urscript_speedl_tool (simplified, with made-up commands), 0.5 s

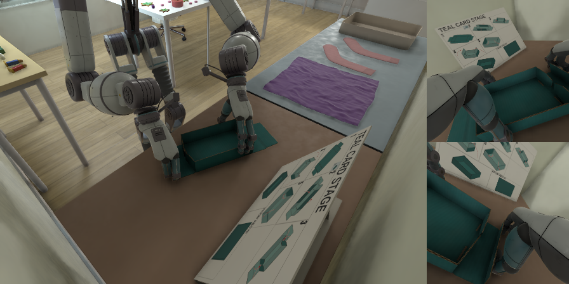R -125 597 467, 2 100 -4, 41 -5 -91, 26, tips 22 27 133, 25 91 135, 8 55 93. L 70 557 583, -18 97 -19, -47 9 88, 119, tips 22 16 149, 29 -133 150, 6 -133 153. Base. Camera 596, 1 71 71, 100 -2 0

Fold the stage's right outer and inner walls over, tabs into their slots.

right: speedl(in_tool([0.009, 0.002, -0.030, 0.00, 0.00, 0.00]), a=5)
right: rq_move(199)
right: set_thumb([0.003, -0.001, 0.000])
right: set_index([0.000, -0.001, -0.002])
right: set_middle([0.000, 0.000, 0.000])
left: speedl(in_tool([0.000, 0.000, 0.000, 0.00, 0.00, 0.00]), a=5)
left: rq_move(10)
left: set_thumb([0.000, 0.000, 0.000])
left: set_index([0.000, 0.000, 0.000])
left: set_middle([0.000, 0.000, 0.000])
set_base([0.000, 0.000, 0.000])
